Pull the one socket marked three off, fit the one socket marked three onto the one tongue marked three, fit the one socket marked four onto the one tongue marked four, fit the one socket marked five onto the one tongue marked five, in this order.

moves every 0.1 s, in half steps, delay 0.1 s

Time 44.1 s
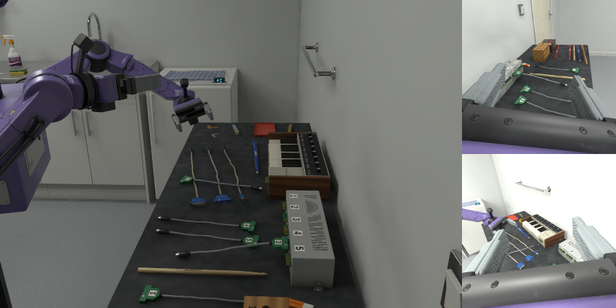C522 R452552481559507580581490442094e373597388 L470608580526507404407527477094e382564635

hold
B504500496
B515500487
B530499473
R512504498 L510506498 B543499461
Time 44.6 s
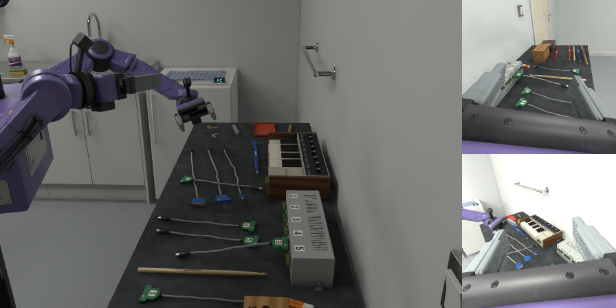C522 R453551479561507579579489440094e374597387 L474607578523507403406528479094e386564635

B552498453
L508504496 B558497448
B560497446
R496500496 B557497451
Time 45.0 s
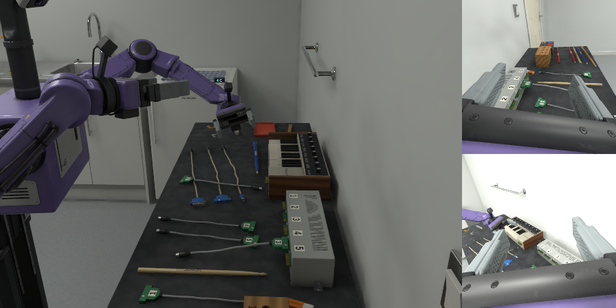C522 R471552465572507569570490429094e377597386 L506608559509507401404527493094e423564629

B550498457
B539499466
B525499478
R490496504 B511500490
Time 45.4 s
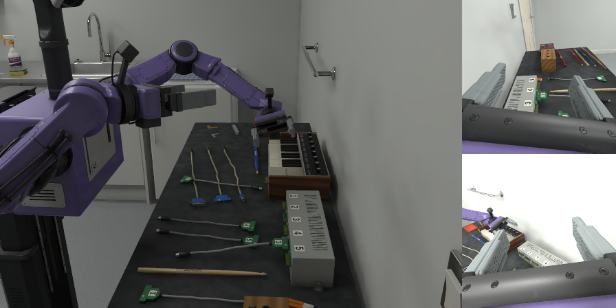C522 R485553451579507560561490421094e381598385 L530609541497507400404527505094e458564620

R488494506 L490494506
hold
hold
hold
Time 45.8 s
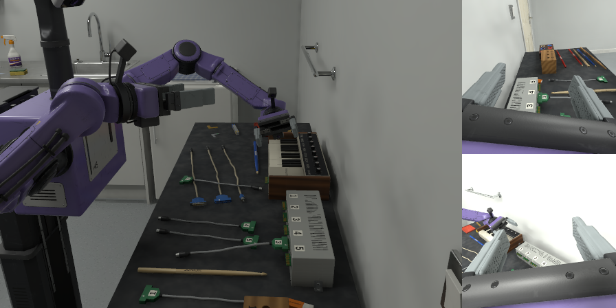C522 R484552451580507560560490421094e381597384 L530608541496507400404528506094e462564618

hold
hold
hold
hold
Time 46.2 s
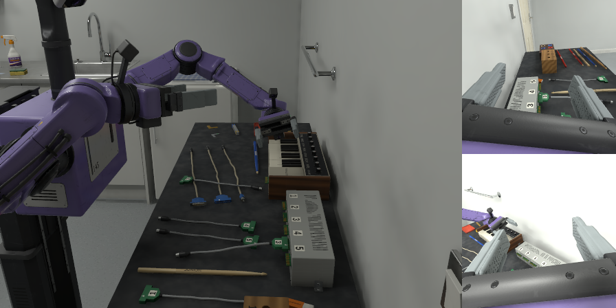C522 R484552451580507560560490421094e381597384 L530608540496507400404527506094e462564618

hold
hold
R509530520498508514496 L509498480496488508496
R517562543495514526492 L515496460493476518493
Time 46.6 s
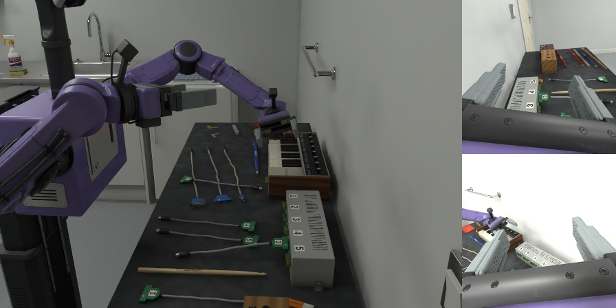C522 R485552451580507560560490421094e381597384 L530608540496507400404527505093e462564618

R524586561493520538500 L522496447491464526500
R528594567495522542496 L526500445493460528496
R528596567495524542500 L526504449495460530500
R526598567493524542496 L523508455499460530496
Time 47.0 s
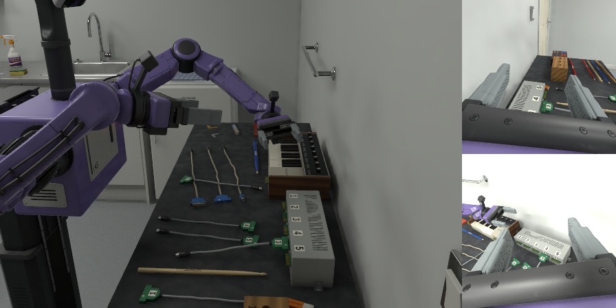C522 R488566460582526551553499415082e386591383 L534608532514503401402514486083e462563618

R524596567493524542500 L521514463503460532500
R524596567493524542497 L519520469507460532497
R524596567493524542500 L515524476511462532500
R524596567493524542496 L511530482515464530496e490474494
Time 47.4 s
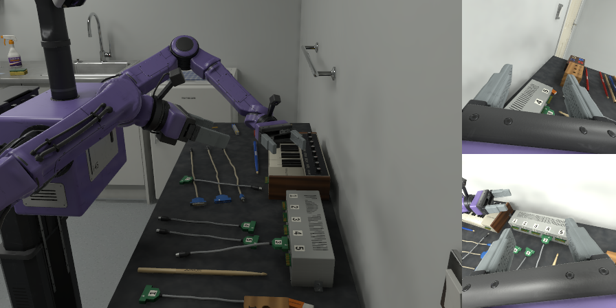C522 R492579470580544540542506409075e400579384 L537610526532507406405499467076e461561618

R522596567493524542500 L508532490517464531500e490474492
R520594567493524544496 L504538498519466531496
R520594567493522544500 L500540506521466533500
R518594569493522542496 L496542512523468533497
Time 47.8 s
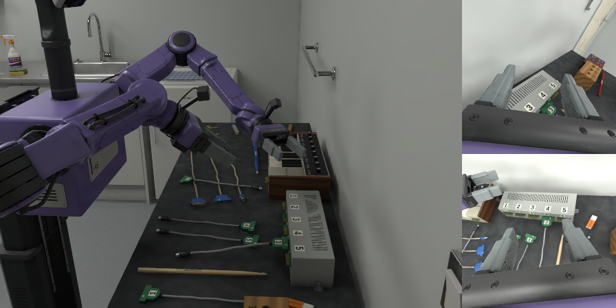C522 R496597482570567526525511404067e419566391 L539616524550524417417486446068e459557617

R518594569493522542500 L491542518525470533500
R518594569493524542496 L489544524527472531496
R518594567495524542500 L487544530527472531500
R518592569495522542496 L485542536529472531496
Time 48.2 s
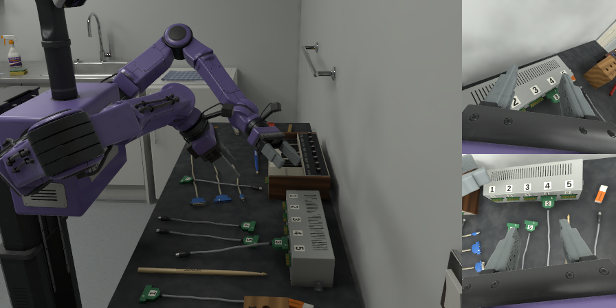C522 R500613493555583514510511401059e437559405 L538623527556544430430481431061e457551614

R516592569495522542500 L483540543529472533500
R516592569495522542500 L479538547529472533500
R514590568495522542500 L474538549529472533500
R514590566495522540500 L470536551527474533500
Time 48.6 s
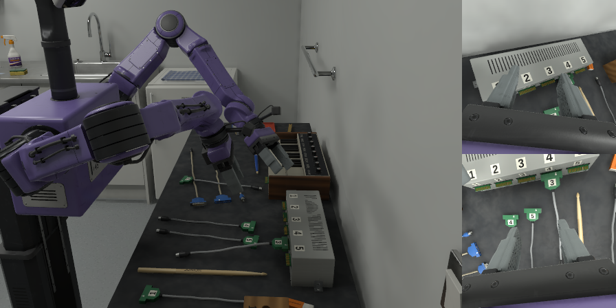C522 R503628504534594505494508400055e452560422 L535629534556564448446481418057e454540602

R514588558495520536500 L466534553527474533500
R514588550495516530500 L464530555527474535497
R513586540497512524500 L460526555527474535500
R511584528497508518500 L458524555527476537500
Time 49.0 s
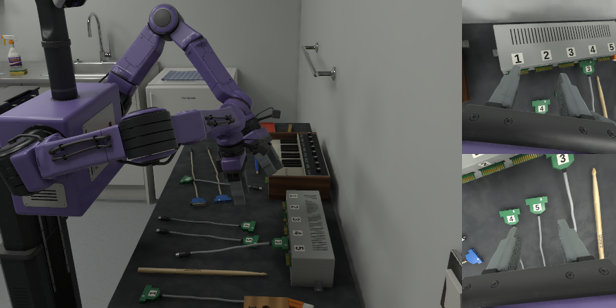C522 R505642514515599499482502402055e462568439 L529635543548581467462485409054e451534596

R510582516500506510500 L454520553525476537500
R508580508 L450516550523476539500
R508578502 L448512548523476539500e494492488
R506572500 L446508548521478541500e496494486
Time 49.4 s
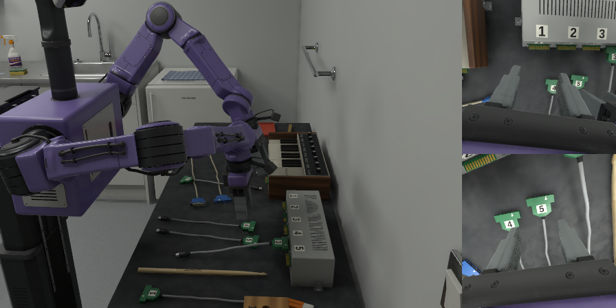C522 R507656517508600498479500402055e465576446 L522638551534593484477491403054e449533594

R504552498500500500500 L445504544519478541500e498494486
L445502540517478539500e500498490
L459500529513484528500
hold
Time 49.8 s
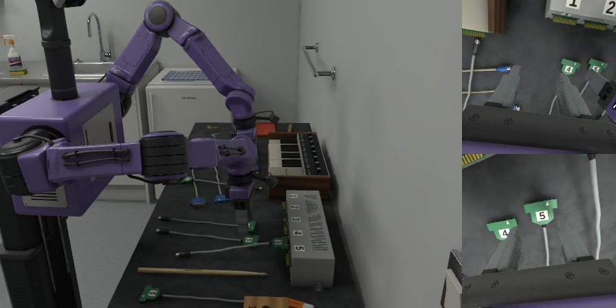C522 R507664517508600498479500402055e466582447 L513639559514599497491498400054e449531592

hold
hold
hold
R500520494
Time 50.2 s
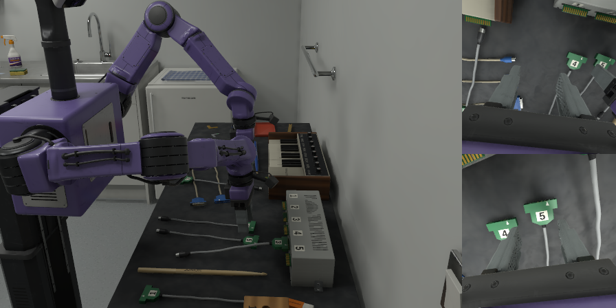C522 R507664517508600498479500402055e466582447 L511639560509600499493500400054e449532592

R500542486
R500558486500502500500
R502560490
R502550496
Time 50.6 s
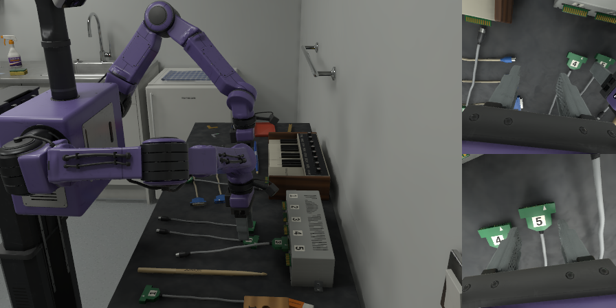C522 R507670515508600498478500402055e466585447 L511639560509600500493500400054e449532591

R502536498
R502520500
hold
hold
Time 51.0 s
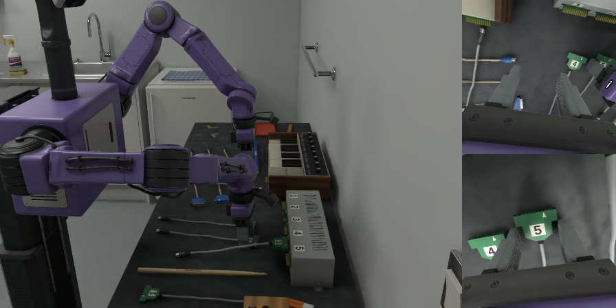C522 R508676515508600498478500402055e467589448 L511639560509600499493500400054e449532591

R500500500500500500460
R500500500500500500460
R500500500500500500460
hold
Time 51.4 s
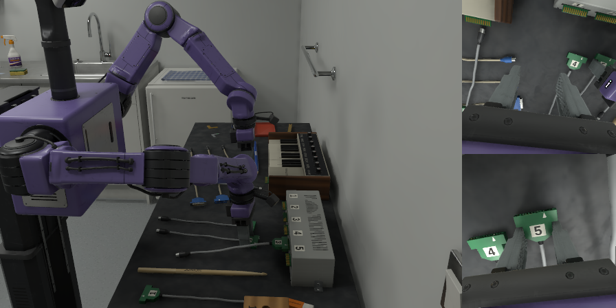C522 R508676515508600498478500402038e467589448 L511639560509600499493500400054e449532591

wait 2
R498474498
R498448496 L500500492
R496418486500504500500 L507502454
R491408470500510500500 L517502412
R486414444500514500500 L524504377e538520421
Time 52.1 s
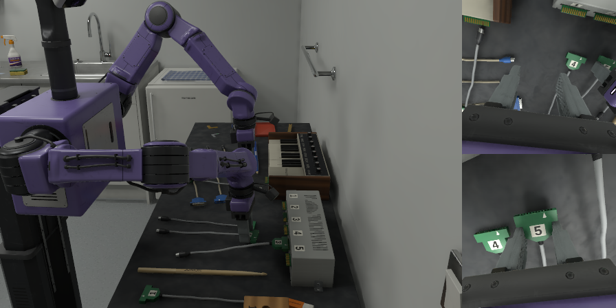C522 R508670514509600498478500402038e466585446 L512639558509600499494500400054e449532590

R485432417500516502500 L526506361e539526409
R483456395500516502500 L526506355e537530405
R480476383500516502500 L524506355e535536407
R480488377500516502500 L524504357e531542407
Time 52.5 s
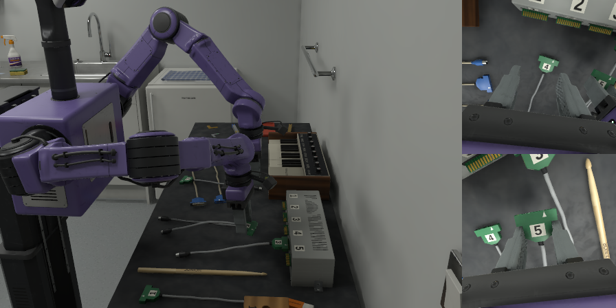C522 R506658503509600498470500405038e463577434 L516640538509600500493501400054e456536577

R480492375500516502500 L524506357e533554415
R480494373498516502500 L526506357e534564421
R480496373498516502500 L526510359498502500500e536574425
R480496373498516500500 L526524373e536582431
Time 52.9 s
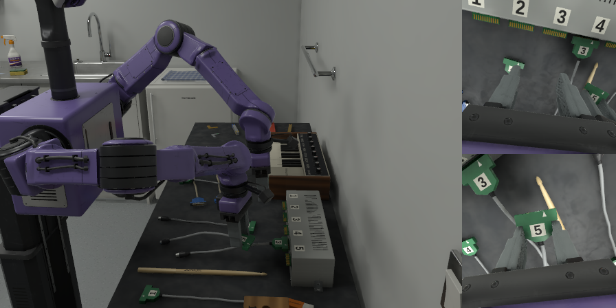C522 R503656483508600497462501408038e455574418 L520641515509600500493501400054e461544562

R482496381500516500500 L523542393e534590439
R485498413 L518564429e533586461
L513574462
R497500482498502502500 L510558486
